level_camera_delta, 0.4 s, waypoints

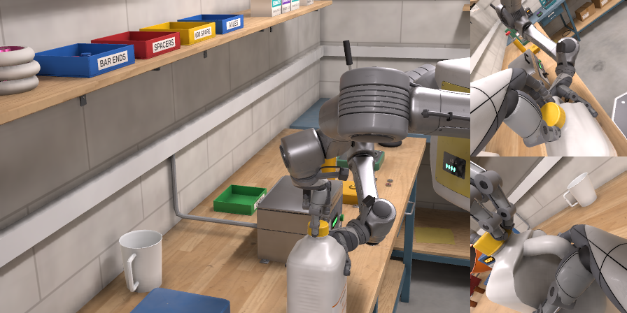R 170 694 1298, -33 29 -90, -92 14 38, 104, tips 8 -14 131, 26 119 132, 7 116 134, -11 118 129. L 169 583 1290, 0 100 -1, -31 -1 -95, 39, tips 14 -22 134, 26 -76 135, 6 -78 135, -11 -45 62. Camera 853, -1 31 95, 100 3 0

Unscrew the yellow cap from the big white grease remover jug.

R499500501500500500497t494525502i499469507m500487501r500488503 L500500500501486500485t503465489i498517496m500516495r500499498
